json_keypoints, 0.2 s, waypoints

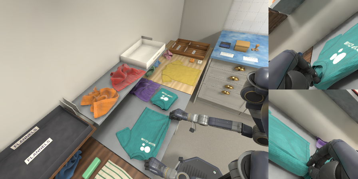R 423 -168 36, 53 0 -85, 85 0 53, 0, tips 17 49 120, 23 59 126, 5 55 125, -12 50 122, -28 52 109. L 424 215 35, 53 0 -85, -85 0 -53, 0, tips 13 -66 113, 20 -45 122, 4 -49 122, -13 -49 122, -28 -51 109. Base. Camera 299 446 978, 43 -56 -71, -84 -54 -8
{"right": {"points": [359.9, -167.9, 137.3, 415.0, -168.3, 30.3, 431.9, -168.2, 40.8], "thumb": [16.7, 49.2, 120.3], "index": [23.0, 58.7, 125.9], "middle": [4.6, 54.6, 124.5], "ring": [-12.5, 50.0, 121.8], "little": [-28.0, 52.1, 109.1]}, "left": {"points": [360.2, 214.4, 136.7, 415.5, 214.6, 29.8, 432.5, 214.5, 40.4], "thumb": [13.2, -65.8, 112.5], "index": [20.2, -45.0, 121.7], "middle": [3.6, -48.6, 122.2], "ring": [-12.8, -48.8, 121.5], "little": [-27.6, -50.7, 109.5]}, "base": [0.0, 0.0, 0.000]}

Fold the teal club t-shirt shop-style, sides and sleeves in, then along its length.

{"right": {"points": [350.9, -167.5, 134.0, 405.9, -167.9, 26.9, 422.9, -167.8, 37.5], "thumb": [19.5, 73.0, 106.2], "index": [19.6, 36.6, 115.8], "middle": [5.0, 45.5, 120.2], "little": [-27.9, 52.1, 109.1]}, "left": {"points": [351.4, 215.5, 133.2, 406.5, 215.7, 26.2, 423.5, 215.7, 36.8], "thumb": [18.7, -71.6, 108.4], "index": [19.9, -35.8, 116.6], "middle": [4.8, -44.2, 120.0], "little": [-27.5, -50.7, 109.5]}, "base": [-0.1, 0.1, 0.000]}
